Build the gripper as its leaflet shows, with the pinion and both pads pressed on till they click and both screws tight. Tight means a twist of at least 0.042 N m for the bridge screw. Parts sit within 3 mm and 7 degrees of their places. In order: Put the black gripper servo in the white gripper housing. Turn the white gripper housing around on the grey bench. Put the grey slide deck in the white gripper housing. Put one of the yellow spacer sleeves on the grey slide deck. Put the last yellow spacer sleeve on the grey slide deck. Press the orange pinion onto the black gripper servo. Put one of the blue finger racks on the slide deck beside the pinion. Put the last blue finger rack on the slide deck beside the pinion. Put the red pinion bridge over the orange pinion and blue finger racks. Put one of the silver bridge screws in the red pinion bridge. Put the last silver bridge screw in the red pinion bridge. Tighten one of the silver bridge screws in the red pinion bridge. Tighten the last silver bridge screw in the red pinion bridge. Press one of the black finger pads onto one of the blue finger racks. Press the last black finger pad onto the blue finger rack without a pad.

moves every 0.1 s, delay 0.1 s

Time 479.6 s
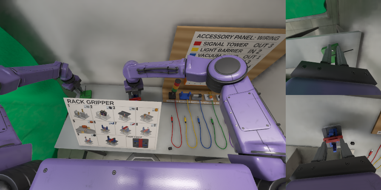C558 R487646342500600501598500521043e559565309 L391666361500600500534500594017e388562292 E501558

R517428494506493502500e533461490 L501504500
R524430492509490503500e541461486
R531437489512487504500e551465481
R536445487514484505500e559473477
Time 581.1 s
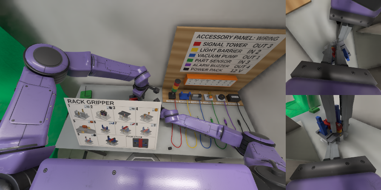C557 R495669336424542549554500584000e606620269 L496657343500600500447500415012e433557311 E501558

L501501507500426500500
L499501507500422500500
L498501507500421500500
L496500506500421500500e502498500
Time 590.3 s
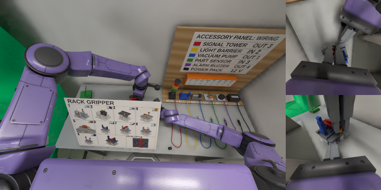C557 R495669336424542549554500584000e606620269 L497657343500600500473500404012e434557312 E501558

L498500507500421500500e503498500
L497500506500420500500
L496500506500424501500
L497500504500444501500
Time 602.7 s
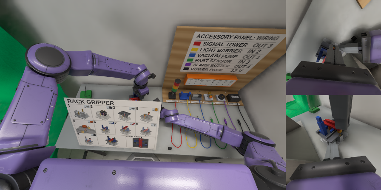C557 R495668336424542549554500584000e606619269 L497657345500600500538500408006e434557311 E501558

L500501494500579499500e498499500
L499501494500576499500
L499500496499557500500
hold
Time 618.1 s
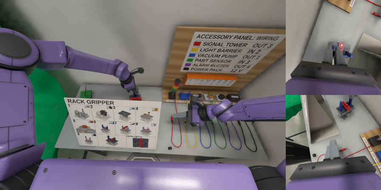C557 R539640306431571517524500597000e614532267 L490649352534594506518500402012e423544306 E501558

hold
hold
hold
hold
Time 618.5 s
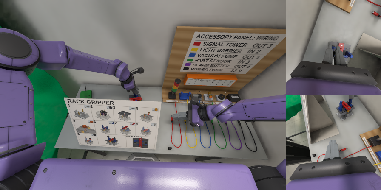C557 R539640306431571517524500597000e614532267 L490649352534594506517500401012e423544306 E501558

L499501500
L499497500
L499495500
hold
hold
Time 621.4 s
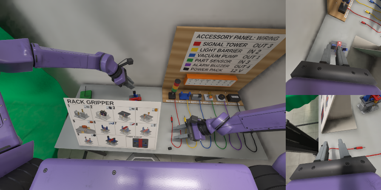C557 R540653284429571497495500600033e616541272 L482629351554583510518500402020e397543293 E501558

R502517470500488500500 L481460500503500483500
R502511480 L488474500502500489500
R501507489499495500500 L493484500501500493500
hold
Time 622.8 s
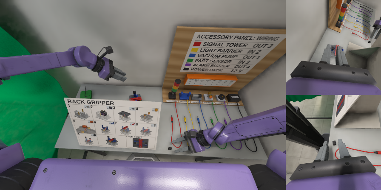C557 R539661273430570487481500598033e617548277 L475616351570570513518500402020e385549285 E501558

R486521497
R490514498
R495508499501500500500
hold
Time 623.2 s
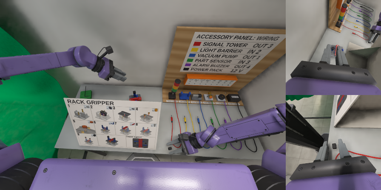C558 R534668272431571487482501598033e618559280 L475616351570571513518500402020e385549285 E501558

hold
hold
hold
R500500500500500500467
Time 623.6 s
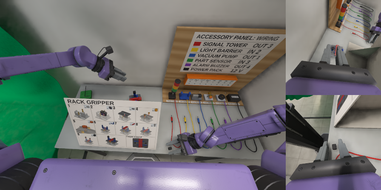C557 R533669272431571487482500598033e618560280 L475616351570571513518500402020e385549285 E501558

hold
hold
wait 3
R500496503
R501492508
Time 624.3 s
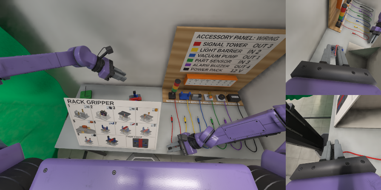C557 R533669272431571487482500598012e618560280 L475616351570571513518500402020e385549285 E501558

R503487519
R505483532
R505479547
R504475558
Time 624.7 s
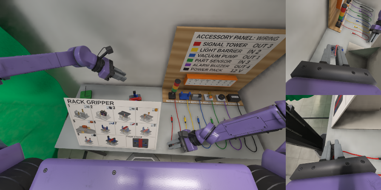C557 R534666277431571487482500598012e616555281 L475615351570571513518500402020e385549285 E501558

R500471564
R495469566
R488468566e455467517
R481467564
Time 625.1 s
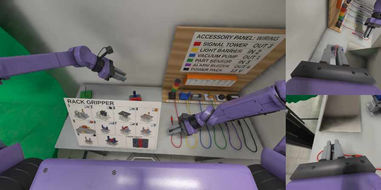C557 R535658295431571487482500598012e605543286 L475616351570571513518500402020e385549285 E501558

R474467561
R466466558501499500500
R459467553
R453468549e448485512
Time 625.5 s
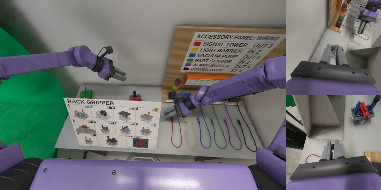C557 R527647316431571487481500598012e588533292 L475615351570571513518500402020e385549285 E501558

R446471543e446489512
R441476538e447494511
R439485532 L499500500e501497500
R441494526500500501500
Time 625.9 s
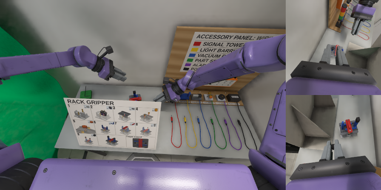C557 R511638330431571486480500598012e571531296 L475615351570571513518500402020e385549285 E501558

R453504518
R468512511
R482513506
R492511503
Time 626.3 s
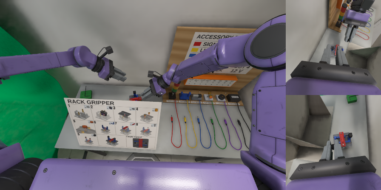C557 R498639335431571486480500598012e564534299 L475616351570571512518500402020e386548285 E501558

R497507501
hold
hold
hold
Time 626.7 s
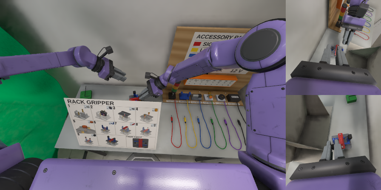C557 R495641336431571486480500598012e562537300 L475616352570571513518500402020e385548285 E501558

hold
R501500500
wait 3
R491501498
R482502496
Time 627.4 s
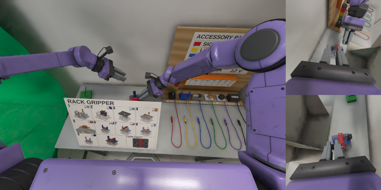C557 R495642336431571486480500598012e562537300 L475616352570571512518500402020e385548285 E501558

R476504495
R475505495
R481505496
R489505498
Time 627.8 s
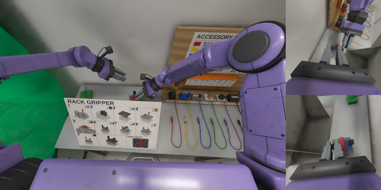C557 R488643334431571486480500598012e558538301 L475616352570571513518500402020e386548285 E501558

R495505499
R499506500
R500507500
R500507500
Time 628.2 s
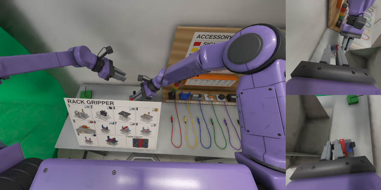C557 R487644334431571486480500598012e557539302 L475616352570571513518500402020e385548285 E501558

hold
R500503500
hold
hold
R500504500
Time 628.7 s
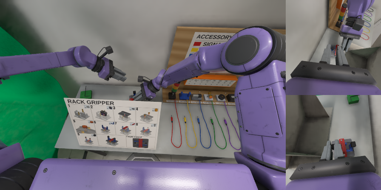C557 R487646334431571486480500598012e558541302 L475616352570571513518500402020e385548285 E501558

R500507500500501500500
R500510500
R500510500500502500500
R500507500
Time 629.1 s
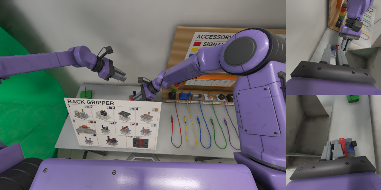C557 R487648334430571487481500598012e558542303 L475616351570571512518500402020e385548285 E501558

hold
hold
hold
hold
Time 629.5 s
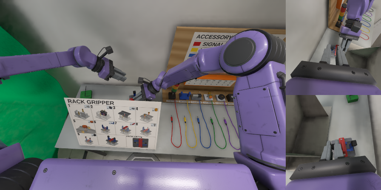C557 R487648335430570488482499598012e558543304 L475616352570571513518500402020e385548285 E501558

R500500499
R500496499
R500495499
R500495500
R500496500
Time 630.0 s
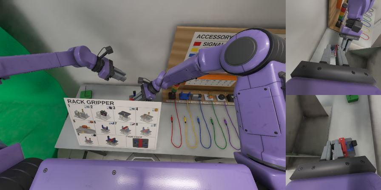C558 R487648334430571488482500598012e558542303 L475616351570571512518500402020e385548285 E501558

hold
hold
hold
hold
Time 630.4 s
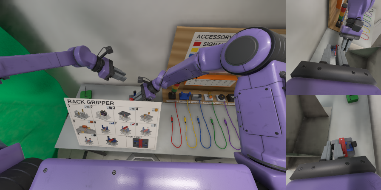C557 R487647334431571487482500598012e558541303 L475616352570571513518500402020e385548285 E501558

hold
hold
R500502499
R500505499
hold
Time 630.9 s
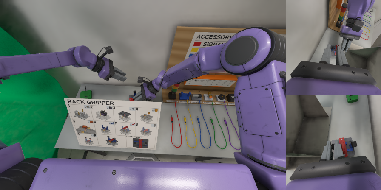C557 R487647334431571487482500598012e558541303 L475616351570571513518500402020e385548285 E501558

R500503500500500500514
R501501500500500500508
hold
hold
R500500500
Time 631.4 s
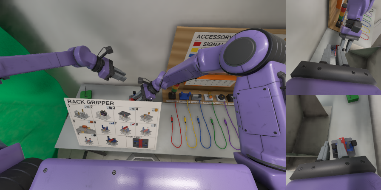C557 R487648334430571487482500598026e558542303 L475616352570571513518500402020e385548285 E501558

R500500500500500500504
hold
hold
R500494500 L500500500500500500530
R502487500
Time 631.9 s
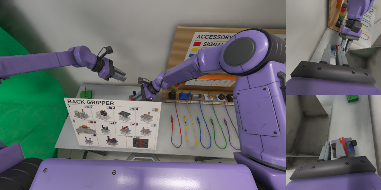C557 R487648334430571487482500598020e558542303 L475616352570571513518500402020e385548285 E501558

R510481502
R521477504500500500530
R536473507
R547471508
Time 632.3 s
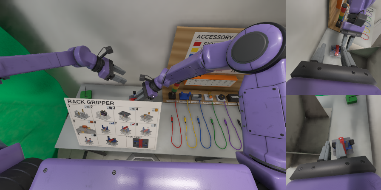C557 R490643335431571488482500598035e559538301 L475616352570570512518500402050e386548285 E501558

R546473508
R539478506
R527486504e506488491
R516491503e498492494
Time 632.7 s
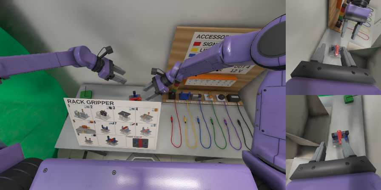C557 R503635337430571488482499598050e566532297 L475616352570571512518500402050e385548285 E501558

hold
R503498501
hold
hold
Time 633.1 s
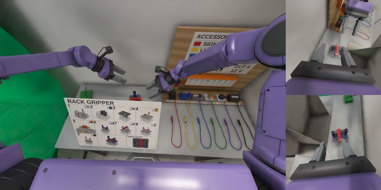C557 R506633338431571487482500598050e566529296 L475616352570570512518500402050e386548285 E501558

hold
hold
hold
hold
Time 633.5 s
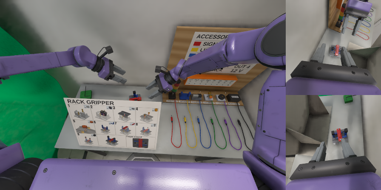C557 R506633338431571487482500598050e566529296 L475615352570571512518500402050e385548285 E501558

hold
hold
hold
hold
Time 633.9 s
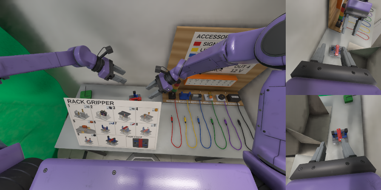C557 R506633338431571487482500598050e565529296 L475615352570571512518500402050e385548285 E501558

hold
hold
hold
hold
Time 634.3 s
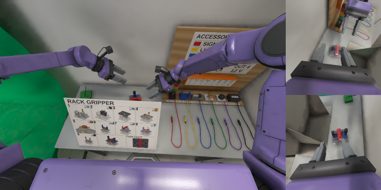C557 R506633338431571487482500598050e565529296 L475615352570571512518500402050e385548285 E501558

done
